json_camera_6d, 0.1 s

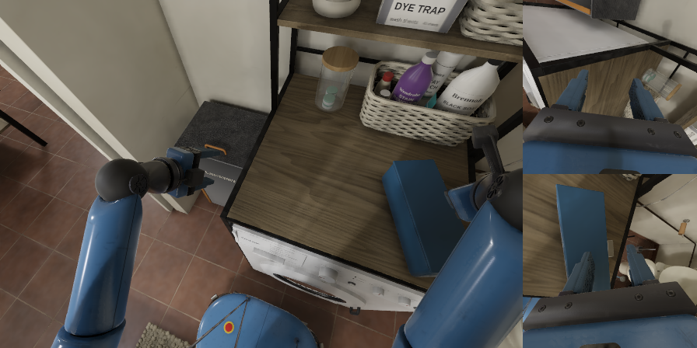R 389 36 433, 47 3 88, 82 -37 -43, 50. L -127 -18 574, 42 -14 90, 24 -94 -26, 64. Base. Camera 1555, -5 -49 -87
{"right": {"position": [0.389, 0.036, 0.433], "rotation": [-0.313, -0.929, 0.199, 0.824, -0.370, -0.429], "gripper": 0.050}, "left": {"position": [-0.127, -0.018, 0.574], "rotation": [-0.874, -0.327, 0.360, 0.245, -0.935, -0.256], "gripper": 0.064}, "base": [0.000, 0.000, 0.000]}

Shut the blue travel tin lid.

{"done": true}
